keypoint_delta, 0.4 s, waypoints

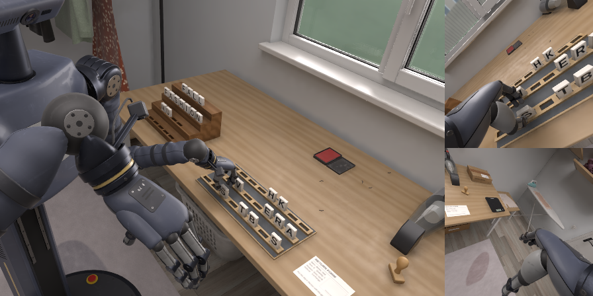R -52 421 328, 0 100 0, 93 0 -37, 96, tips 15 -12 123, 21 106 124, 4 106 125, -13 107 122, -28 104 102. L 71 819 937, 7 100 5, -80 8 -59, 25, tips 15 -26 124, 24 -66 126, 6 -67 125, -10 -40 66, -21 -39 60. Base. Camera 1646, 4 58 82, 100 -8 0

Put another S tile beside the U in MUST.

R501500500 L499525500506500504496501496t501497499i500503500m500504499r500500500l500500499 B500500500
